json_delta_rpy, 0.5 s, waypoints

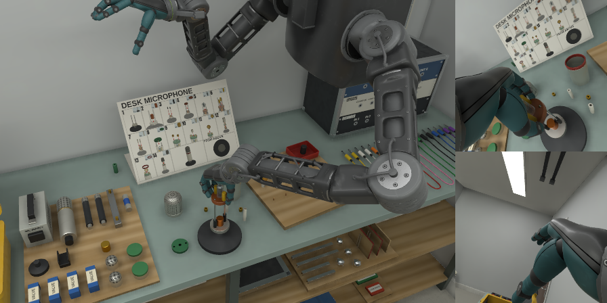R 583 -62 629, 76 30 -57, 61 -7 79, 96, tips 15 -12 123, 21 106 124, 4 106 125, -13 107 122. L 393 115 184, 0 0 -100, -29 96 0, 45, tips 15 -15 125, 22 -74 125, 4 -76 126, -12 -68 122. Base. Camera 734 885 1009, -33 -71 -62, -91 41 2

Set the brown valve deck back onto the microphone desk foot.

{"right": {"thumb": {"thumb_x": 0.0, "thumb_y": 0.1, "thumb_z": 0.0}}, "left": {"position": {"x": 0.1, "y": -0.3, "z": -23.8}, "rotation": {"roll": 0.0, "pitch": -0.1, "yaw": 0.0}, "grip": 0.33, "thumb": {"thumb_x": 1.4, "thumb_y": -15.5, "thumb_z": -2.1}, "index": {"index_x": -0.6, "index_y": 9.3, "index_z": -1.8}, "middle": {"middle_x": -0.4, "middle_y": 5.4, "middle_z": -1.4}, "ring": {"ring_x": 0.0, "ring_y": 0.1, "ring_z": 0.0}}, "base": {"forward": -0.1, "left": 0.0, "turn_left": 0.0}}
